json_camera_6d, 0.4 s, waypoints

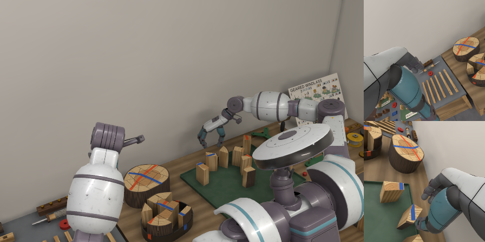R 154 119 2123, -1 86 51, -100 0 -2, 49, tips 21 23 153, 30 92 155, 6 92 154. L -244 182 1352, 1 86 52, 52 44 -74, 119, tips 21 14 152, 30 -130 154, 6 -130 154. Base. Camera 1368, -1 -86 -52
{"right": {"position": [0.154, 0.119, 2.123], "rotation": [0.020, 0.515, -0.857, -1.000, 0.004, -0.021], "gripper": 0.049, "thumb": [0.021, 0.023, 0.153], "index": [0.030, 0.092, 0.155], "middle": [0.006, 0.092, 0.154]}, "left": {"position": [-0.244, 0.182, 1.352], "rotation": [0.855, -0.276, 0.440, 0.519, 0.436, -0.735], "gripper": 0.119, "thumb": [0.021, 0.014, 0.152], "index": [0.030, -0.130, 0.154], "middle": [0.006, -0.130, 0.154]}, "base": [0.000, 0.000, 0.000]}

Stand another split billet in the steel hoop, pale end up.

{"right": {"position": [0.154, 0.123, 2.125], "rotation": [0.025, 0.520, -0.854, -1.000, 0.008, -0.025], "gripper": 0.049, "thumb": [0.022, 0.023, 0.153], "index": [0.030, 0.094, 0.155], "middle": [0.006, 0.094, 0.154]}, "left": {"position": [-0.244, 0.182, 1.352], "rotation": [0.854, -0.277, 0.440, 0.520, 0.436, -0.734], "gripper": 0.119, "thumb": [0.021, 0.014, 0.152], "index": [0.030, -0.130, 0.154], "middle": [0.006, -0.130, 0.154]}, "base": [0.000, 0.000, 0.000]}
